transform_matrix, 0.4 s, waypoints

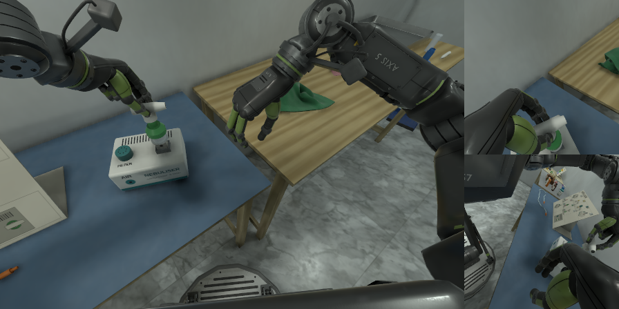R 372 -73 197, -4 2 -100, -26 96 3, 26, tips 15 26 124, 23 67 125, 6 67 125, -10 40 66, -21 39 60. L 454 154 232, 5 -33 -94, -99 -16 0, 16, tips 15 -28 124, 23 -60 125, 6 -59 126, -10 -43 56, -22 -42 51. Base. Camera 98 -6 492, 62 -5 -78, -8 -100 0
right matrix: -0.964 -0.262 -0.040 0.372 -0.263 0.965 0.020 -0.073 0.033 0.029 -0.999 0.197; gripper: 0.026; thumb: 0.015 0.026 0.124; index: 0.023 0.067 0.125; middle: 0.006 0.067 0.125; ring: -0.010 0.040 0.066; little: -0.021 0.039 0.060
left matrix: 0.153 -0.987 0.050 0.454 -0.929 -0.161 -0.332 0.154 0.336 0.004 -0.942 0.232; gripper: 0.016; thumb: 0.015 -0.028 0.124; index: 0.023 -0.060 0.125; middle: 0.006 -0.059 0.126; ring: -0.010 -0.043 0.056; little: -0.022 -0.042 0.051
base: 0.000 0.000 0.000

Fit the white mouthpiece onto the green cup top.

right matrix: -0.964 -0.263 -0.036 0.372 -0.264 0.964 0.018 -0.073 0.030 0.027 -0.999 0.198; index: 0.024 0.068 0.125; middle: 0.006 0.068 0.125
left matrix: 0.148 -0.985 0.088 0.457 -0.927 -0.169 -0.335 0.157 0.345 -0.032 -0.938 0.219; gripper: 0.002; thumb: 0.016 -0.045 0.120; index: 0.022 -0.052 0.122; middle: 0.005 -0.049 0.121; ring: -0.010 -0.044 0.056; little: -0.021 -0.041 0.052
